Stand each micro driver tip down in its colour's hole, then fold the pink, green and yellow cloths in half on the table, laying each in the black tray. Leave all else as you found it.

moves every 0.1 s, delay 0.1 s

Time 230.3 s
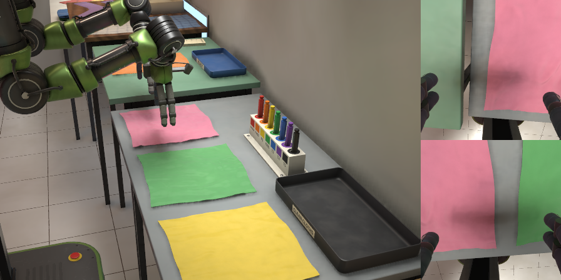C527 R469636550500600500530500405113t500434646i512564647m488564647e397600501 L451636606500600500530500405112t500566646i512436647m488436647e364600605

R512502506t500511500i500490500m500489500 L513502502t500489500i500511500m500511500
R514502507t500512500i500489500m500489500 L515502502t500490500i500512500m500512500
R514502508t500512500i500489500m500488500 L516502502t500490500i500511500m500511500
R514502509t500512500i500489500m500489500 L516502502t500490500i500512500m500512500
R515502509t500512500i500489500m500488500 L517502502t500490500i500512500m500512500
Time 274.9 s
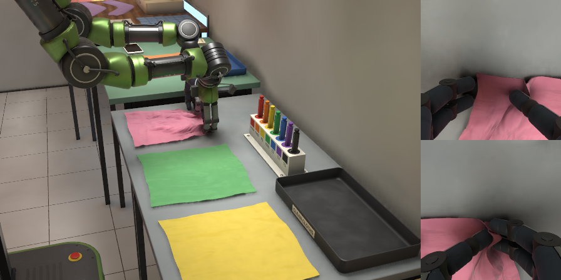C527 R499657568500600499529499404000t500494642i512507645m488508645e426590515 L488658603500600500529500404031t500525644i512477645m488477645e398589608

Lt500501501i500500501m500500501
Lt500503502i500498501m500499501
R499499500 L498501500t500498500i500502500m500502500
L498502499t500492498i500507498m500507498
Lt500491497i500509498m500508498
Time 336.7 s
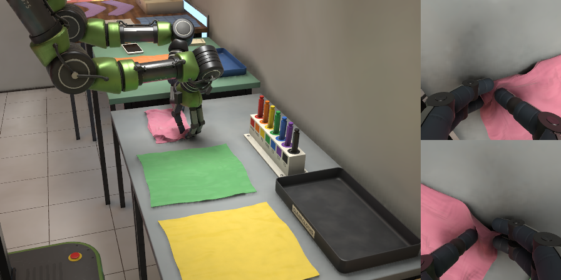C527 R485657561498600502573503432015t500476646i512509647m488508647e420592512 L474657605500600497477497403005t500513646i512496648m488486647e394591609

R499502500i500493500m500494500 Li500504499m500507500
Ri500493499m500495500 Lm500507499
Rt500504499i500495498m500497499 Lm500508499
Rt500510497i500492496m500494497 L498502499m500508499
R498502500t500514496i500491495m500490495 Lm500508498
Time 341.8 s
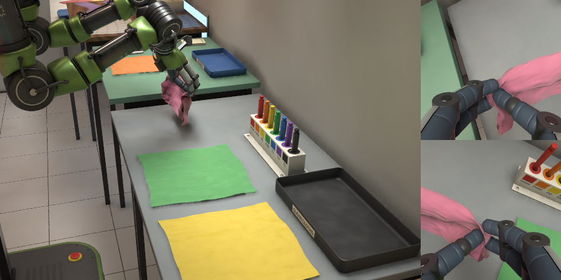C527 R488624561551585516565475428000t500484644i512499645m488499646e398599502 L475624606551585516488525404000t500510645i512500646m488496646e368599604

R502488500502501494500 L501487500502500494500
R501492500
hold
hold
hold
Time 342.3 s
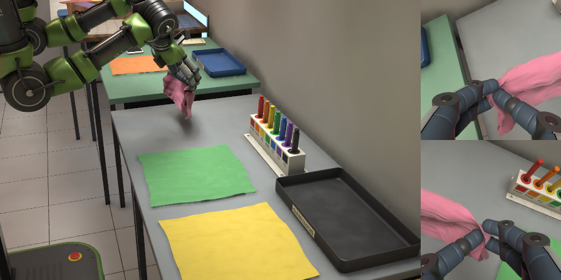C527 R489621561555582517563473427000t500484644i512499645m488499646e397599502 L476621606555582517489527404000t500510645i512500646m488496646e366599604

hold
hold
hold
hold
hold
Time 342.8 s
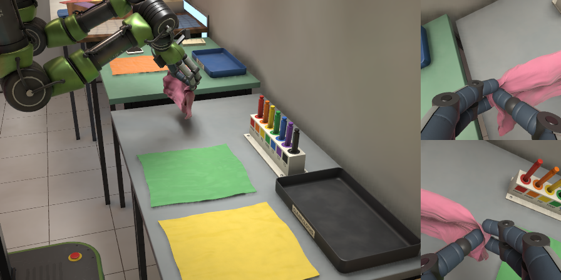C527 R489621561555582517563473427000t500484644i512499645m488499646e397599502 L476621607555582517489527404000t500510645i512500646m488496646e366599604

hold
hold
hold
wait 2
B500497500
B501491500
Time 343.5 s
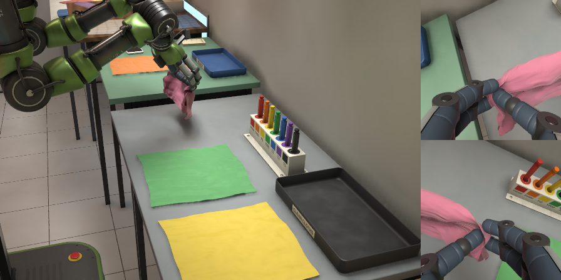C527 R489621561555582517563473427000t500484644i512499645m488499646e397599502 L476621606555582517489527404000t500510645i512500646m488496646e366599604

B502483500
B502474500
B503467500
B503460499
B504454499
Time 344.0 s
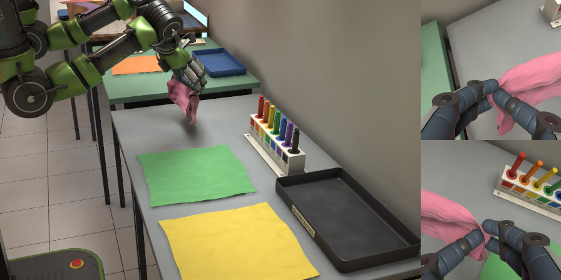C527 R495621548555582517562473427000t500484644i512499645m488499646e402599488 L482621593555582517489527404000t500510645i512500646m488496646e372599590

B504447499
B505442500
B505438500
B506435499
B506432499
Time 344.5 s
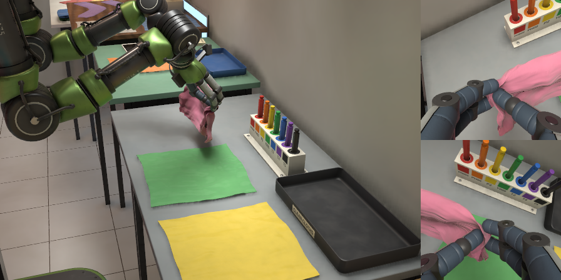C527 R506621519555582516562473427000t500484644i512499645m488499646e414599460 L493621564555582517489527404000t500510645i512500646m488496646e384599562

B506430499
B506428500
B506428499
B506429499
B506431499
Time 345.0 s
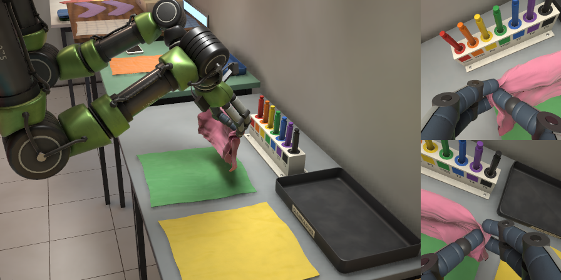C527 R521621483555582516562473426000t500484644i512499645m488499646e428599424 L508621528555582517489527404000t500510645i512500646m488496646e398599526

B506433500
B505437500
B505441499
B505446499
B504452499
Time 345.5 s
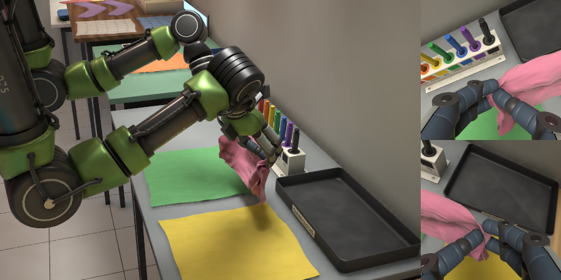C527 R533621452555582516562473426000t500484644i512499645m488499646e441599394 L521621497555582517488527405000t500510645i512500646m488496646e411599496

B503458500
B503465500
B503472500
B502480499
B501488500
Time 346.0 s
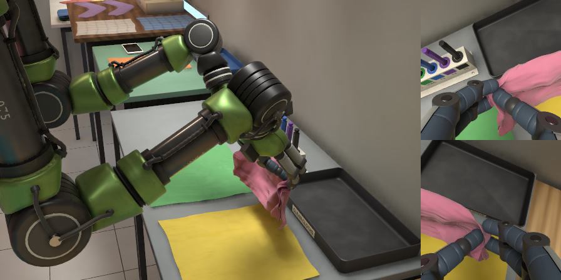C527 R540621436555582516562473426000t500484644i512499645m488499646e447599377 L527621481555582517488528405000t500510645i512500646m488496646e417599480

hold
hold
hold
hold
hold
